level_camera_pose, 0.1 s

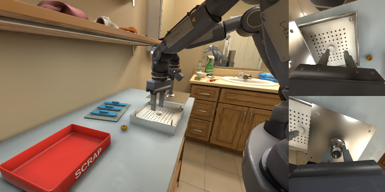R 145 193 698, 0 100 0, 6 0 100, 31. L 64 227 548, -1 100 0, -68 0 -73, 45. Base. Camera 301, 1 31 95, 100 -3 0
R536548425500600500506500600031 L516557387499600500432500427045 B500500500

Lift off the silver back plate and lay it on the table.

R543550437500600500506500600021 L519556391500600501426500433045
